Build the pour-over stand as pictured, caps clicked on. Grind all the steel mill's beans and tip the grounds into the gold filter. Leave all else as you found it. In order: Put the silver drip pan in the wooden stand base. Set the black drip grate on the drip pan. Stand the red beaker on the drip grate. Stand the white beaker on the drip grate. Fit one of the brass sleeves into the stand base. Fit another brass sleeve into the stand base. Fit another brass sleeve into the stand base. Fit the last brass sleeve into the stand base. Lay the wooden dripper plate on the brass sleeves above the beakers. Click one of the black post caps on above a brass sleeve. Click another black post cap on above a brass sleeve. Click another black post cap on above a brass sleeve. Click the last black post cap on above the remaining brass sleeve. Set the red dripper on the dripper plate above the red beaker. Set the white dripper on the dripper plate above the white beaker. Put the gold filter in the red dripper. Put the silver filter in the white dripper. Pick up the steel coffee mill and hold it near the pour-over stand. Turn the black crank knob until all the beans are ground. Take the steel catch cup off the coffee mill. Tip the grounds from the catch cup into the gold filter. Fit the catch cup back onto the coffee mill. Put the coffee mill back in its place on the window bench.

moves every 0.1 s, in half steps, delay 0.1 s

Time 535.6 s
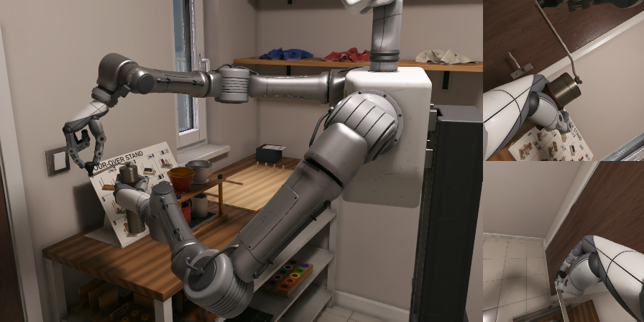C515 R400566526509600496407507463007t516534634i517566635m507548568r489547560e495527583 L424590566498482598600508503000t518459621i522455600m506467592r491472581e489602440

R451504595t499518494 Lt510454476
R475502585t499518494 Lt510453475
R485504583t499518494 Lt509457478
R489504583t499518494 Lt509455477
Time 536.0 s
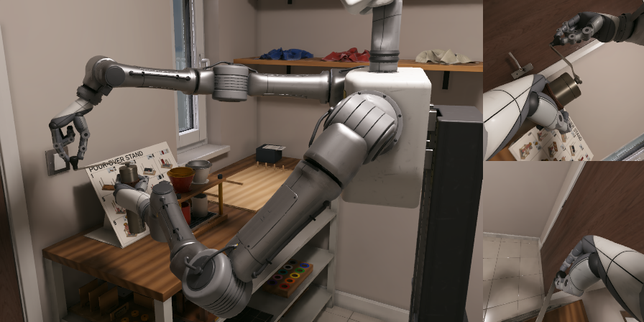C515 R390567542508600496407505463007t516534634i517566635m507548568r489547560e494526579 L424590566498482598600508504000t518459621i522455600m506467592r491472580e489602440

R502504580t499518494 Lt510454477
R517500576t499519494e505526564 Lt510453475
R528498580t499519494i502487496 Lt509457478
R530498581t499519494 Lt509455477
